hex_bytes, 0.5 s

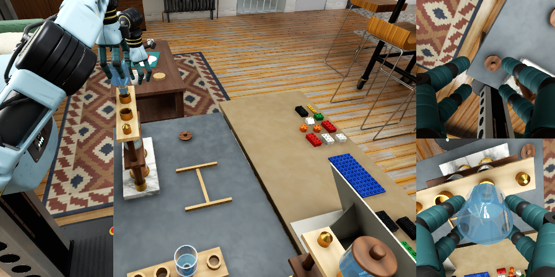R -257 348 691, 2 100 -2, 1 2 100, 42, tips 19 -30 131, 19 28 131, -19 28 131, -19 -29 131. L -265 502 927, 0 100 0, 70 0 -72, 33, tips 18 25 131, 19 -25 131, -19 -25 131, -19 24 131. Base. Camera 731, 1 67 75, 100 -2 0

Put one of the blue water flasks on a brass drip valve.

8047FC89C800800800C30800800800800800800800800800800800800800800800800800800B36800800800800800800800800800800800800800800800
